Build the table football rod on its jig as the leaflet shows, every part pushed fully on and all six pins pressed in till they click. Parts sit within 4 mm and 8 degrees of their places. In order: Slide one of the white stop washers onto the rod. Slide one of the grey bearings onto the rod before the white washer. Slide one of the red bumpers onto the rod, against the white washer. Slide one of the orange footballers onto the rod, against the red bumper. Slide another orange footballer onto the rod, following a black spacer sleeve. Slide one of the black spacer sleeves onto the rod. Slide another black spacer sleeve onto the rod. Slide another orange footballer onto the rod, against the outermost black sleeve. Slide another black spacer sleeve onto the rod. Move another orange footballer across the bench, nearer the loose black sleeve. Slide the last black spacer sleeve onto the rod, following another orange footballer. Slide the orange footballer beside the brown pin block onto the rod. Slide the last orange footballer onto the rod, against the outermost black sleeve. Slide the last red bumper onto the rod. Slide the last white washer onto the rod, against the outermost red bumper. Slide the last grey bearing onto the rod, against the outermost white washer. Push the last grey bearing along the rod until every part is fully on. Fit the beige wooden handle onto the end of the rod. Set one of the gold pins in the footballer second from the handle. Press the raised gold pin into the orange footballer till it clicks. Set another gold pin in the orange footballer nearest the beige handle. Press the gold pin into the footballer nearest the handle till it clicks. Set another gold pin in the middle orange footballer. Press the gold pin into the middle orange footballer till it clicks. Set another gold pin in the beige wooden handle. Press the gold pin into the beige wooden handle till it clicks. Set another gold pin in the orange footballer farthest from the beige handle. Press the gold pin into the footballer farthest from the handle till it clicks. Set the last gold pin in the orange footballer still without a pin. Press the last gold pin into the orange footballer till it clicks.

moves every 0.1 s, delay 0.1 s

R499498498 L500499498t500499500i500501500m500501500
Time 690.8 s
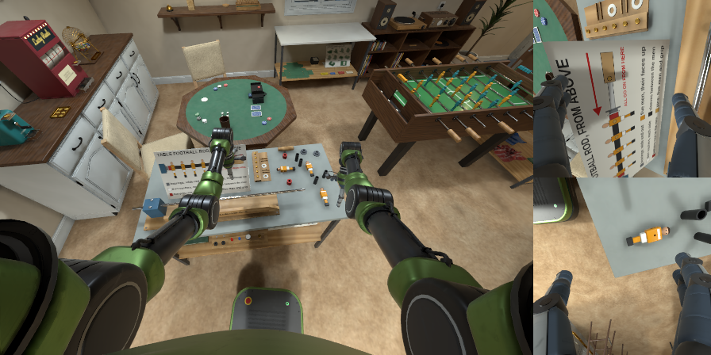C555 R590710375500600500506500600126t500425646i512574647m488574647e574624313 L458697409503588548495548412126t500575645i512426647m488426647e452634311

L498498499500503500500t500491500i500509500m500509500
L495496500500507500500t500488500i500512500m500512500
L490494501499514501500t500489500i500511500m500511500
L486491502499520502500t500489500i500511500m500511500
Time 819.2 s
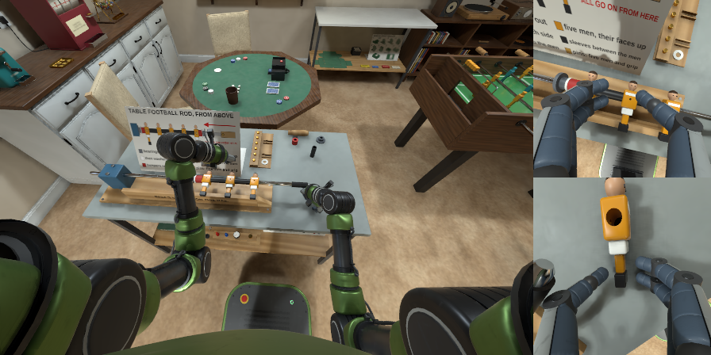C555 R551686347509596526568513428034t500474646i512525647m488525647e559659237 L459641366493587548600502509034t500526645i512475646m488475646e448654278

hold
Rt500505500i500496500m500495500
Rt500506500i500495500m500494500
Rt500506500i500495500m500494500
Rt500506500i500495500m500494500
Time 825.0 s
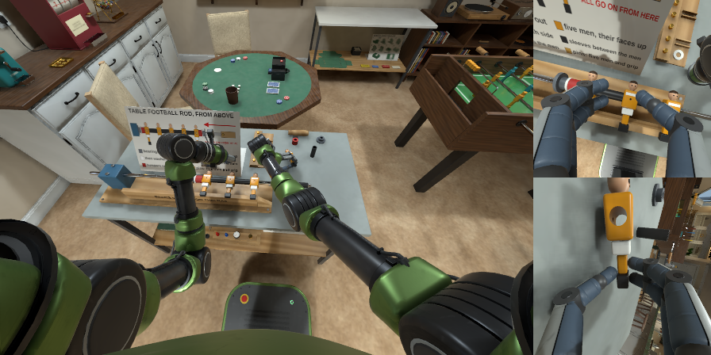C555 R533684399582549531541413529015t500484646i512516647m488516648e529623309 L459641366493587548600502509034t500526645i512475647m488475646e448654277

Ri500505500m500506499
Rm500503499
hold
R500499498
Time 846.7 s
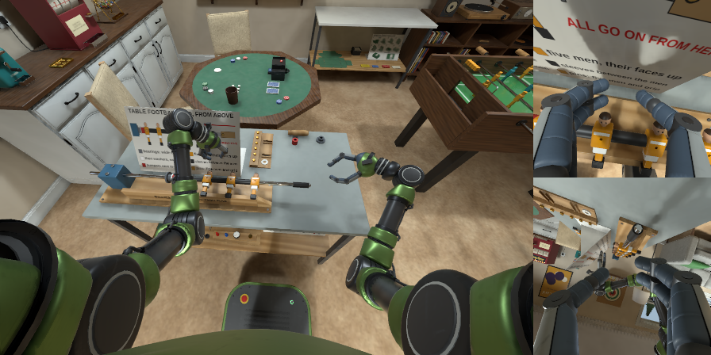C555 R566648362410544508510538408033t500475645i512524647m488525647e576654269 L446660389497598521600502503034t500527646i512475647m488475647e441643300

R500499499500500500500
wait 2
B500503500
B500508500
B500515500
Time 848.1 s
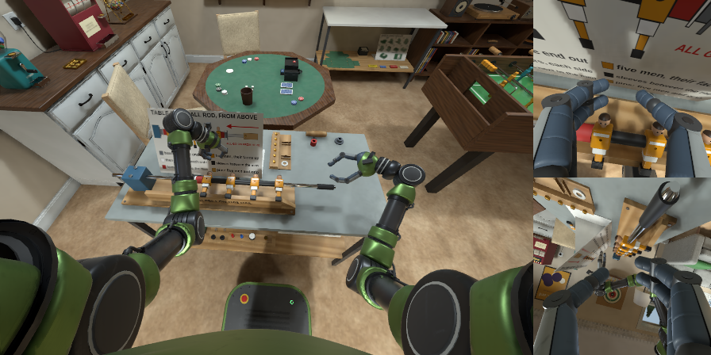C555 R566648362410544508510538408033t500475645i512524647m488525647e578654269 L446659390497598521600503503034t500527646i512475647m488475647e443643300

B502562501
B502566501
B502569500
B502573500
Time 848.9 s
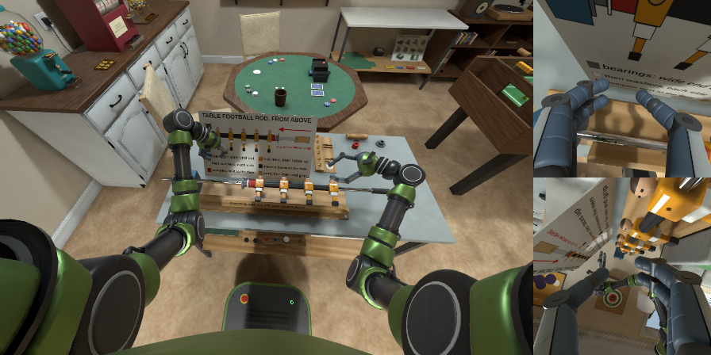C555 R566648362411544508510538408033t500475645i512524647m488525647e580654269 L446660389497598521600502503034t500527646i512475647m488475647e445643300

B503578501
B503578500
B502578500
B502576500
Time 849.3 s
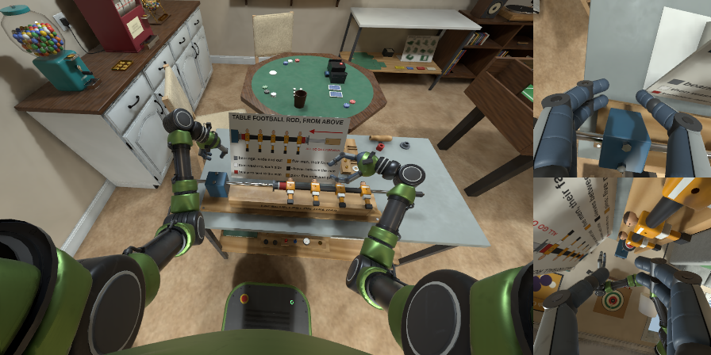C555 R566648362411544508510538408033t500475645i512524647m488525647e580654269 L446660389497598521600502503034t500527646i512475647m488475647e445643300

B502575500
B502572500
B502570500
B502566500
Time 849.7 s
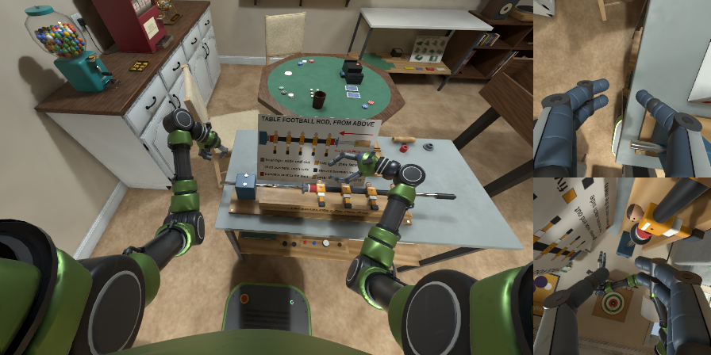C555 R566648362411544508510538408033t500475645i512524647m488525647e580654269 L446660389497598521600502503034t500527646i512475647m488475647e445643300

B502563500
B502558500
B502554500
B501549500
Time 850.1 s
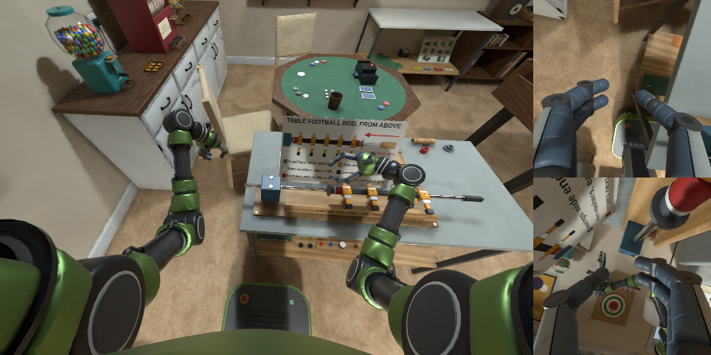C555 R566648362411544508510538408033t500475645i512524647m488525647e579654269 L446660390497598521600502503034t500527646i512475647m488475647e445643300

B501544501
B501538501
B501533500
B501527500
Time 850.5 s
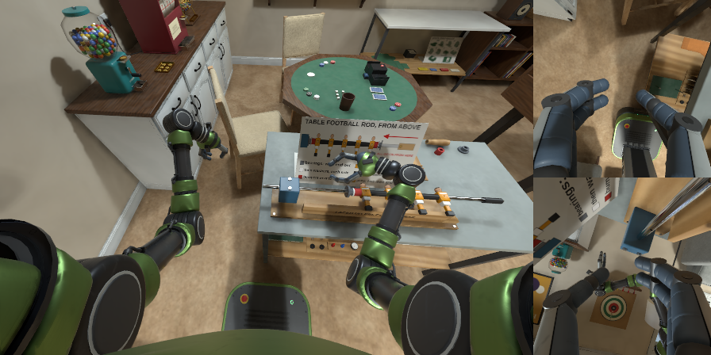C555 R567648362411544508510538408033t500475645i512524647m488525647e578654269 L447660389497598521600502503034t500527646i512475647m488475647e444643300

B501521500
B501514500
B500508500
hold
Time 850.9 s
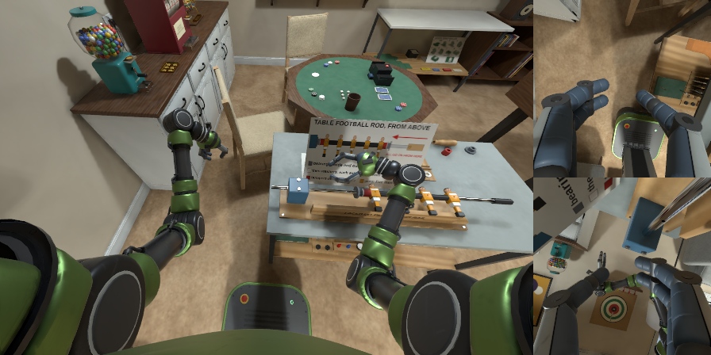C555 R567648362411544508510538408033t500475645i512524647m488525647e577654269 L447660389497598521600502503034t500527646i512475647m488475647e442643300

hold
hold
hold
hold
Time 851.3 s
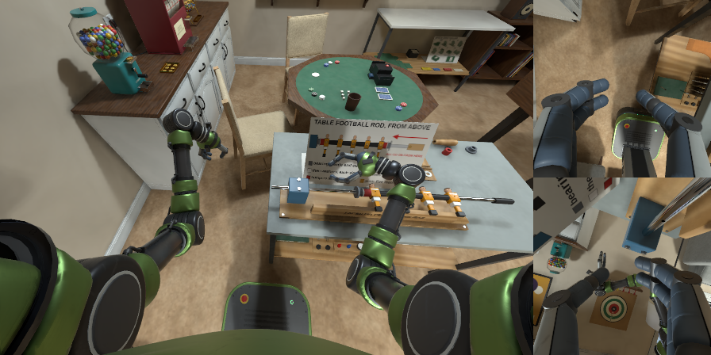C555 R566648362411544508510538408033t500475645i512524647m488525647e575654269 L446659390497598521600502503034t500527646i512475647m488475647e441643301

hold
B501502497
B502507491
B504513484
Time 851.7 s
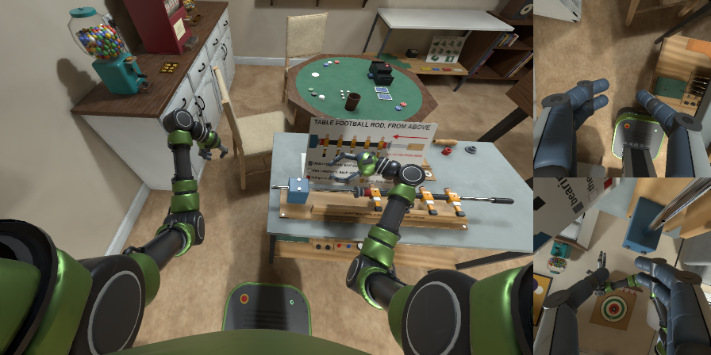C555 R566648362411544508510538408033t500475645i512524647m488525647e576654270 L446659390497598521600502503034t500527646i512475647m488475647e441643300

B506518477
B509524470
B511529463
B512534456
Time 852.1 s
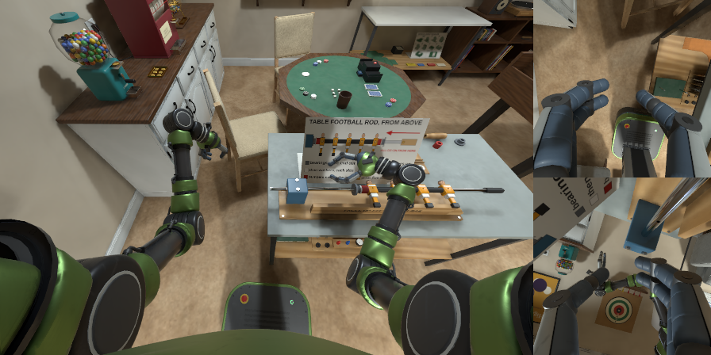C555 R566648362411544508510538408033t500475645i512524647m488525647e576654270 L446659390497598521600502503034t500527646i512475647m488475647e441643299

B514538450
B516543444
B518547438
B520551433
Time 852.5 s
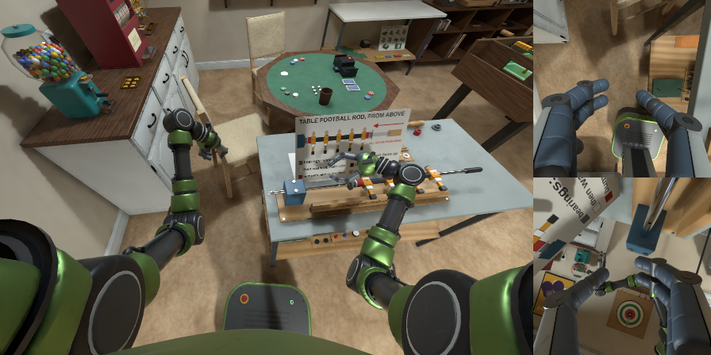C555 R566648362411544508510538408033t500475645i512524647m488525647e577654270 L446659390497598521600502503034t500527646i512475647m488475647e442643299

B522555429
B523558425
B524560421
B525562417
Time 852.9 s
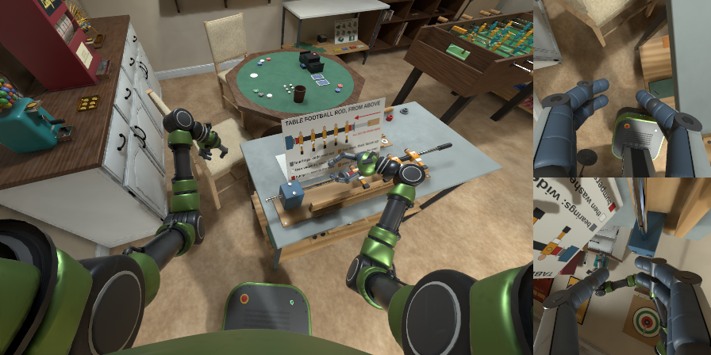C555 R566648362411544508510538408033t500475645i512524647m488525647e578653271 L446660390497598521600502503034t500527646i512475647m488475647e442643298

B527565414
B527567412
B528567411
B528568411
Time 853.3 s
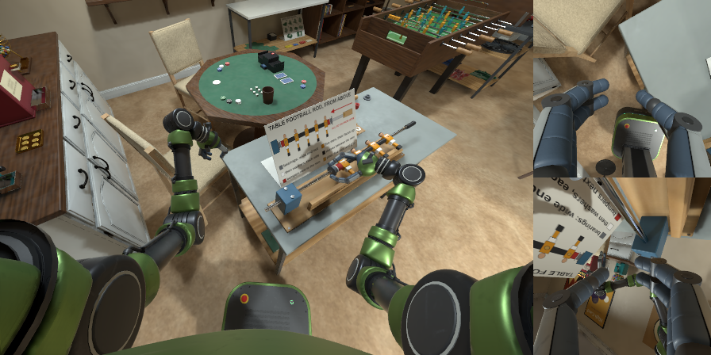C555 R566648362411544508510538408033t500475645i512524647m488525647e578653271 L446660390497598521600502503034t500527646i512475647m488475647e442643298

B528568410
B528568410
B528567411
B527567413
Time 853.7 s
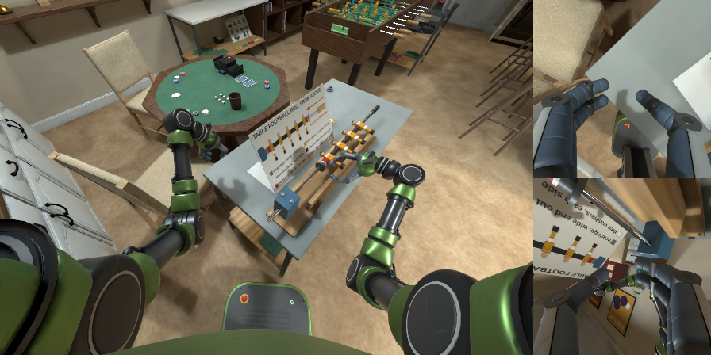C555 R566648362411544508510538408033t500475645i512524647m488525647e578654271 L446659390497598521600502503034t500527646i512475647m488475647e443643298

B526565415
B526563417
B525560420
B523558424
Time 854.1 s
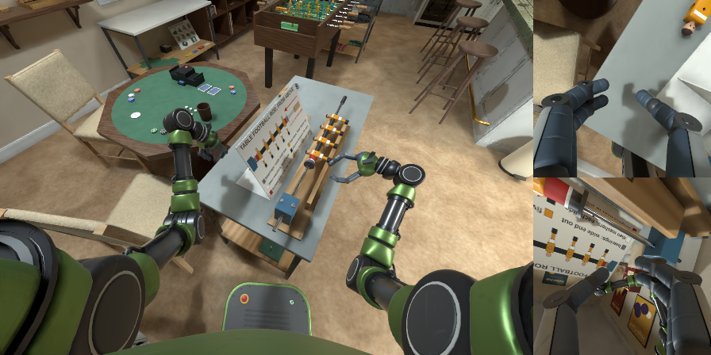C555 R566648362411544508510538408033t500475645i512524647m488525647e578654271 L446660390497598521600502503034t500527646i512475647m488475647e443643298

B522554428
B520551433
B518547438
B516544444
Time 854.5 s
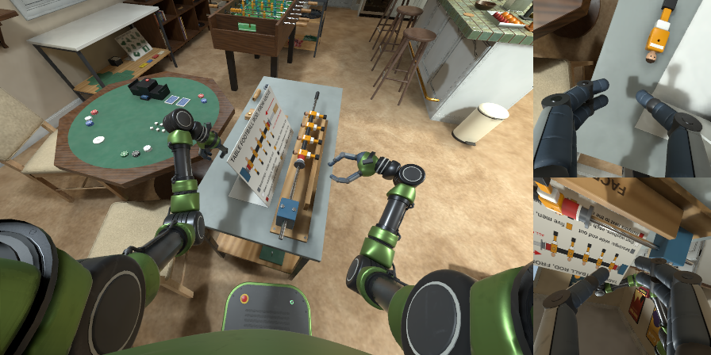C555 R566648362411544508510538408033t500475645i512524647m488525647e578653270 L446660390497598521600502503034t500527646i512475647m488475647e442643298

B515539450
B513534456
B510529462
B508524469
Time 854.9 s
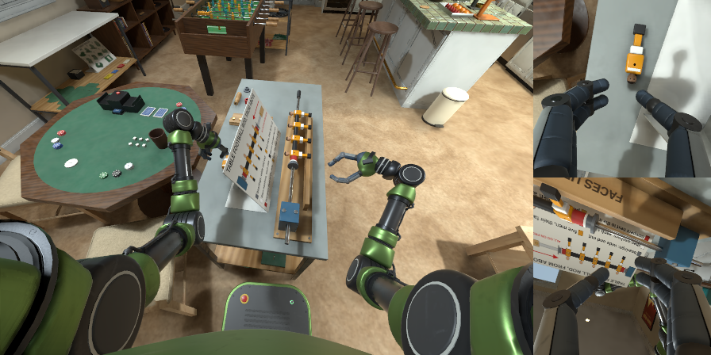C555 R567648362411544508510538408033t500475645i512524647m488525647e577654269 L447660389497598521600502503034t500527646i512475647m488475647e442643299

B506518476
B505512483
B502507490
hold
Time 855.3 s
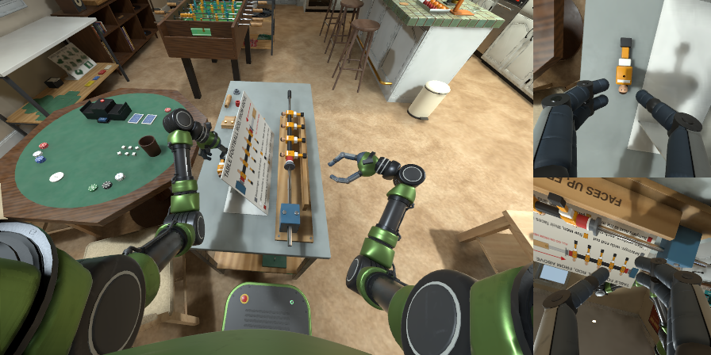C555 R566648361411544508510538408033t500475645i512524647m488525647e576654269 L446660389497598521600502503034t500527646i512475647m488475647e442643300

hold
hold
hold
hold
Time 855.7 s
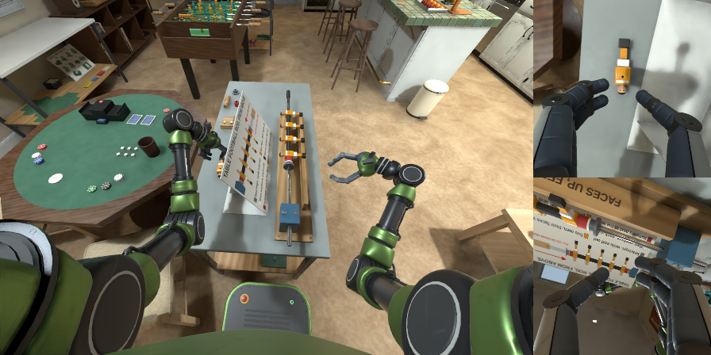C555 R566648362411544508510538408033t500475645i512524647m488525647e575654269 L446659390497598521600502503034t500527646i512475647m488475647e441643301

hold
hold
hold
R506503500498500496500t500496500i500504500m500504500 L500504503498500500500
R514508501496500492500 L499509508496499499500
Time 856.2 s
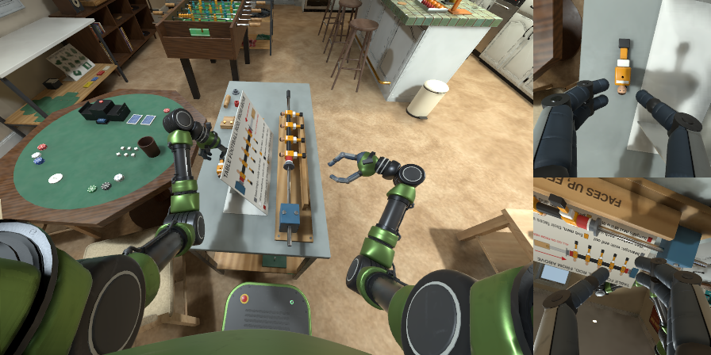C555 R566648362411544508510538408033t500474645i512524647m488525647e576654269 L446660390497598521600502503034t500527646i512475647m488475647e441643300

R525516504493501485500m500503500 L499518516493499499500
R535523506491501479500i500502500 L498525522491498499500
R543528508489501473500 L498531528489498498500
R547531508487501471500 L498534530489497498500
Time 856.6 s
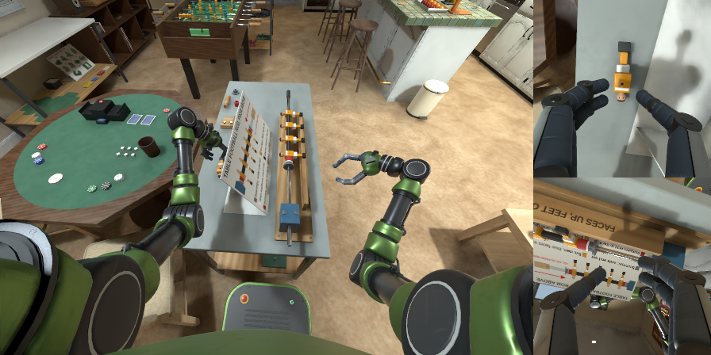C555 R575654363420560505515528405041t500471646i512528647m488529647e578652273 L446666395498599512600501504034t500527646i512475647m488475647e441639305

R543527507488501473500 L498529526490498498500
R534522505490501478500 L498522518493498499500
R520512502 L499512510496499500500
R509505500498500493500
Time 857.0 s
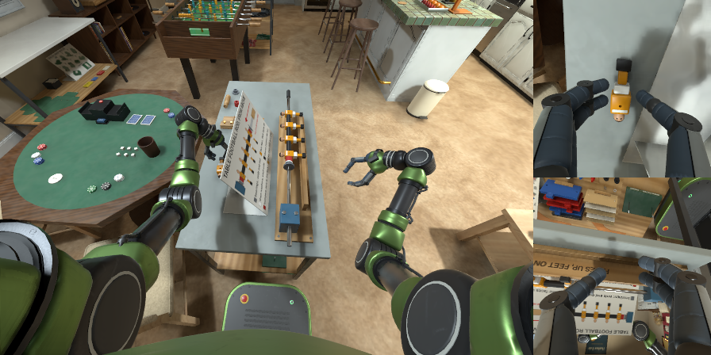C555 R589664365440580496520510402041t500471646i512529647m488529647e583648279 L445676403500600501600500507034t500527646i512475647m488475647e439630315

L500501500500500500500
hold
hold
hold
hold
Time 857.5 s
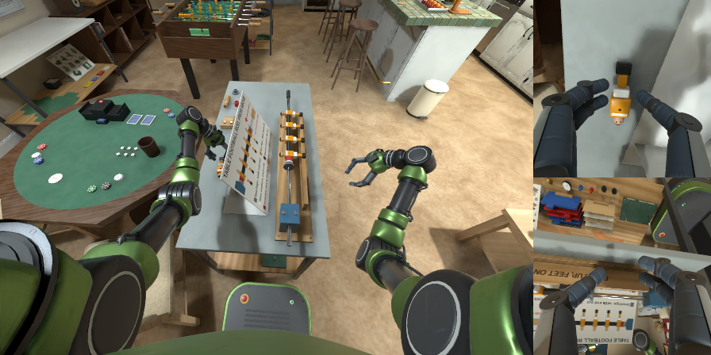C555 R591665366443582495520508402041t500471646i512529647m488529647e583647281 L445677404500600500600500507034t500527646i512475647m488475647e439628317

L498506500
L497513501
R500499499 L497520502
L499521501
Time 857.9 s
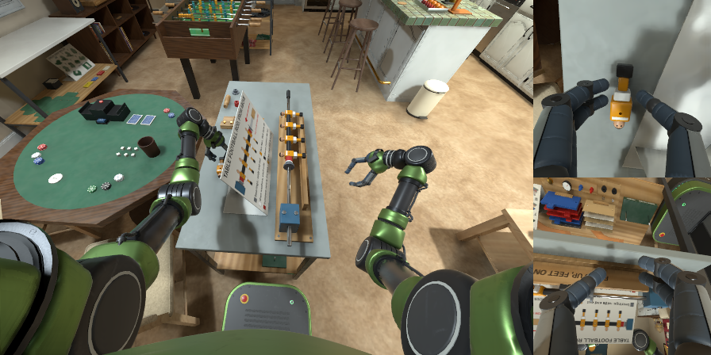C555 R591665366443582495520508402041t500471646i512529647m488529647e583647281 L445680404500600500600500507034t500527646i512475647m488475647e439628317

L500518500
L500514498
hold
hold
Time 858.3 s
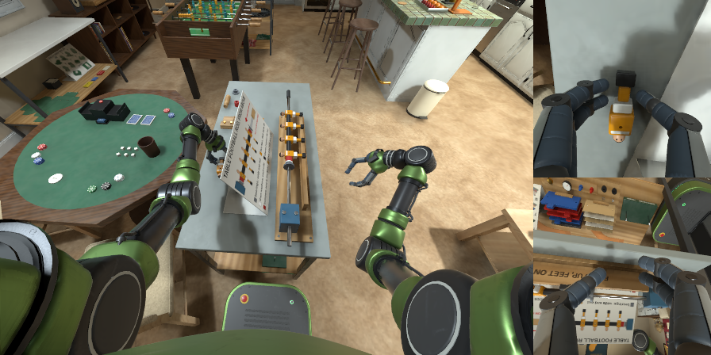C555 R591665366443582495520508402041t500471646i512529647m488529647e583647281 L444686405500600500600500507034t500527646i512475647m488475647e439627318

L500500499
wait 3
Lt500495500i500505500m500505500
hold
Lt500495500i500505500m500505500
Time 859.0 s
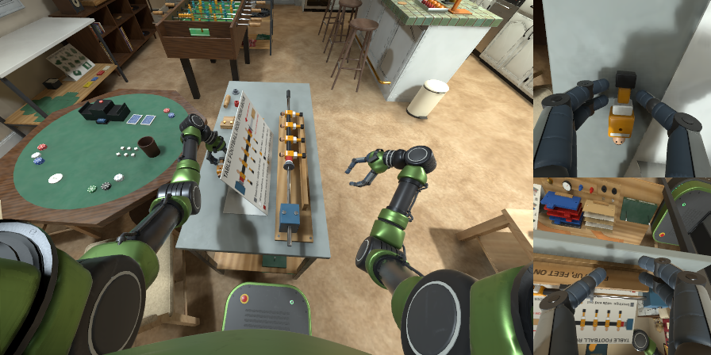C555 R591665366443582495520508402041t500471646i512529647m488529647e583647281 L445686405500600500600500507032t500525646i512476647m488476647e439627318

Lt500495500i500505500m500505500
Lt500495500i500505500m500505500
Lt500495500i500505500m500505500
Lt500499500i500505500m500501500
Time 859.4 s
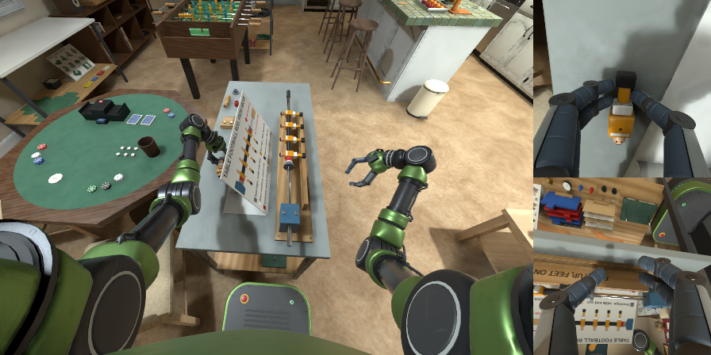C555 R591665366443582495520508402041t500471646i512529647m488529647e583647281 L445686405500600500600500507019t500519646i512483647m488482647e439627318

Lt500496499i500502499m500503499
Lt500490496i500506497m500507497
Lt500484493i500510495m500512495
L499497499t500484492i500512495m500513495
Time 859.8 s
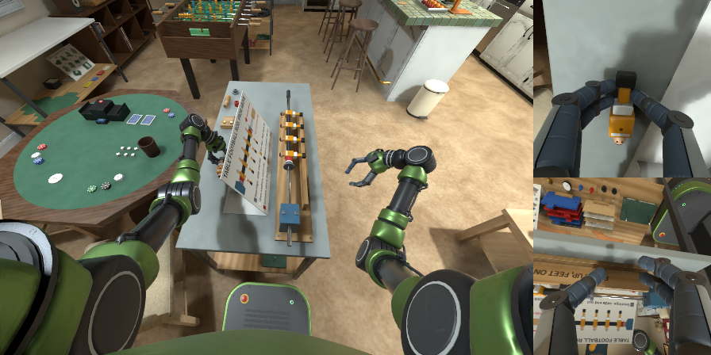C555 R591665366443582495520508402041t500471646i512529647m488529647e583647281 L445686405500600500600500507017t500518646i512484647m488483647e439627318

L499492499t500485494
L500482499502502501500
L500470499506505502500
L501455499514512506500
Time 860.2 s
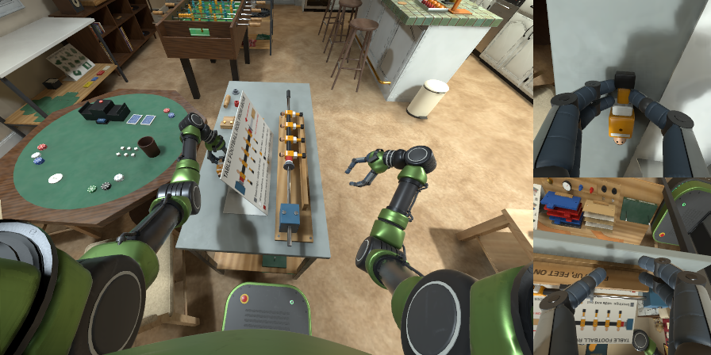C555 R591665366443582495520508402041t500471646i512529647m488529647e583647281 L444684405500600500600500507015t500516645i512484646m488484646e439627317

L502439499524520510500
L503428499531526514500
L504422500535529516500
L505423501535529518500
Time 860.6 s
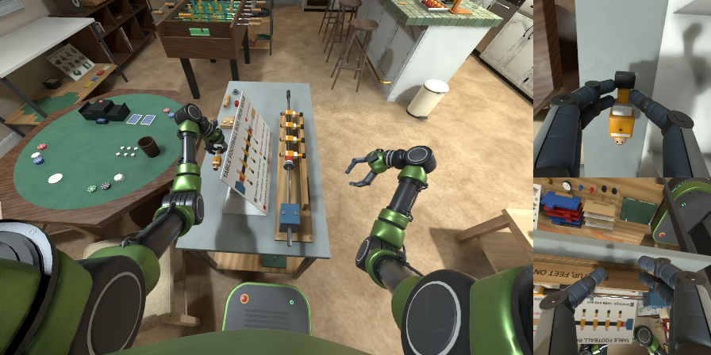C555 R591665366443582495520508402041t500471646i512529647m488529647e583647281 L445666406492597524599511489015t500516645i512484646m488484646e441634311

L506426503535529519500
L508430503535528521500
L509433503534528522500
L513438501533529523500
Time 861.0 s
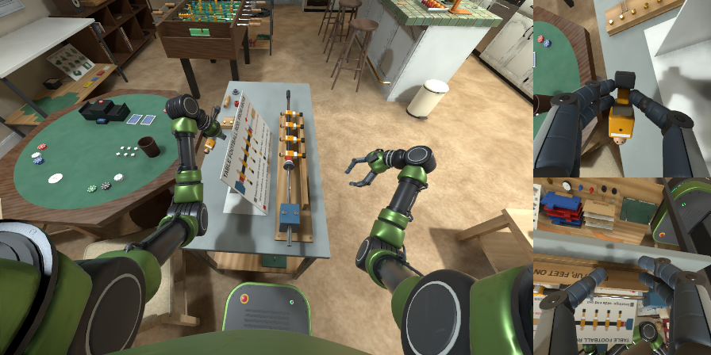C555 R591665366443582495520508402041t500471646i512529647m488529647e583647281 L447640408489576565585541467015t500516645i512484646m488484646e444639306

L518441500532530524500
L525447497531531525500
L532453494529532526500
L540461489526533526500
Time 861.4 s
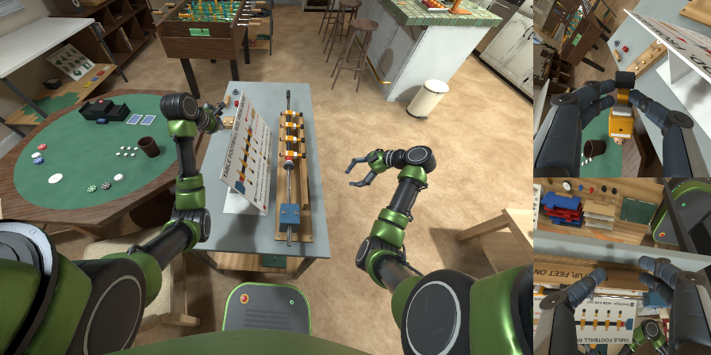C555 R591665366443582495520508402041t500471646i512529647m488529647e583647281 L453620409499544590556574464015t500516645i512484646m488484646e446642302

L547470483523535527500
L551481477520535529500
L553490472518536530500
L550502468516536531500
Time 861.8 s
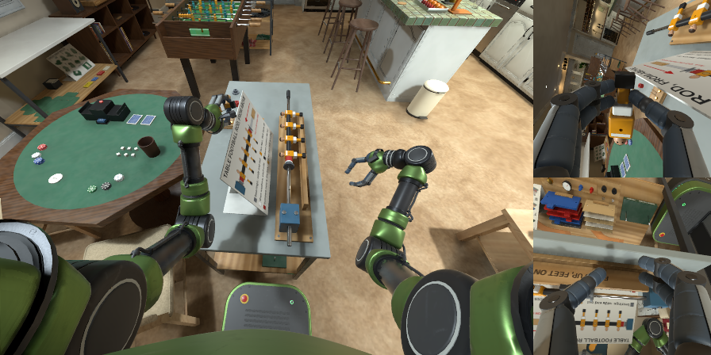C555 R591665366443582495520508402041t500471646i512529647m488529647e583647281 L468608405527521594516595474015t500516645i512484646m488484646e449644299

L546512464513537532500
L541521461511536533500
L538527459509536534500
L536532459507535535500
